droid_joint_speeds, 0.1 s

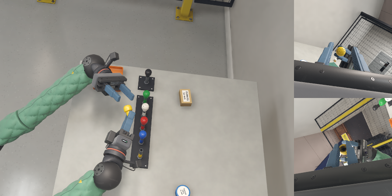R joints 44 -11 -20 77 -108 49 57, 954 253 272, 37 93 7, -26 18 -95, 17. L joints 37 6 20 87 -87 75 -32, 936 317 289, 49 -81 31, -84 -34 43, 46. Torso joints 696. Camera 858 -326 1350, 12 51 -85, 99 -7 10

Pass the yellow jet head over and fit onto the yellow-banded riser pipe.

[0.00, 0.00, 0.00, 0.00, 0.00, 0.00, 0.00, 1.00, -0.01, -0.03, -0.03, -0.01, -0.02, -0.03, -0.03, 0.58, 0.000]
